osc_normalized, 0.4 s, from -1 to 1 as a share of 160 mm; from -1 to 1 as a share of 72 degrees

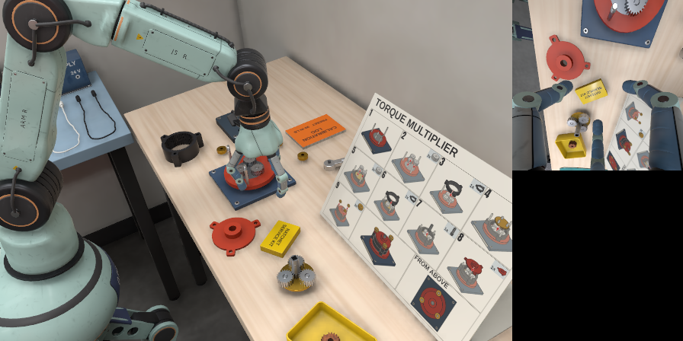R 415 -168 134, 1 0 -100, 93 -36 1, 83, tips 0 -49 147, 43 25 147, -42 25 147. Base. Camera 122 -908 791, 27 74 -62, 89 -44 -14

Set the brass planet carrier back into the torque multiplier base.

[-0.132, -0.632, -0.046, 0.002, 0.005, -0.136, -0.17, 0.000, 0.000, 0.000, 0.000, 0.000, 0.000, 0.000, 0.000, 0.000, 0.000, 0.000, 0.000]
